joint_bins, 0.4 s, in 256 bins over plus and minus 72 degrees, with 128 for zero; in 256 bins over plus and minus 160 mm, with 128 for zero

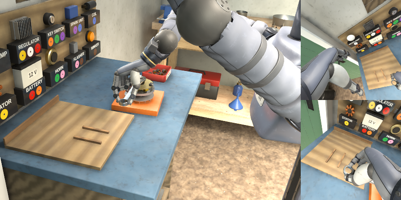R joints 107 24 -104 110 61 -62 109, 531 38 117, 2 37 -93, 100 -7 0, 12, tips 14 27 125, 15 64 125, 7 45 63, -10 43 56, -22 42 51. L joints 125 20 -75 66 -100 104 -132, 578 119 444, 0 0 -100, -100 -9 0, 96, tips 15 12 123, 21 -106 124, 4 -106 125, -13 -107 122, -28 -104 102. Torso joints 604. Base. Camera 331 877 570, 12 -88 -46, -98 -17 6

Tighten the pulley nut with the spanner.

128 121 126 114 129 120 139 0 128 128 128 128 128 128 128 128 128 128 128 128 128 128 128 128 128 128 127 128 128 128 255 128 128 128 128 128 128 128 128 128 128 128 128 128 128 128 127 128 128 128
